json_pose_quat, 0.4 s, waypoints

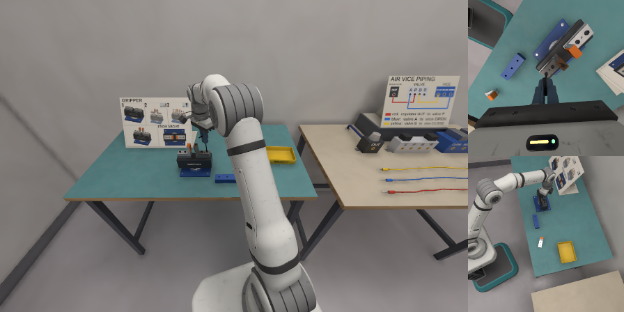R 672 71 192, 0 -1 -100, 85 52 -1, 4. Base. Head -17 41. Camera 4 126 669, 72 -21 -66, -29 -96 0
{"arm": {"position": [0.672, 0.071, 0.192], "rotation": [0.001, 0.487, 0.873, -0.004], "gripper": 0.004}, "base": [0.000, 0.000, 0.000], "head": [-0.290, 0.722]}

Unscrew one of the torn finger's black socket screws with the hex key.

{"arm": {"position": [0.674, 0.071, 0.192], "rotation": [0.001, 0.812, 0.584, -0.001], "gripper": 0.000}, "base": [-0.001, 0.000, 0.000], "head": [-0.290, 0.721]}
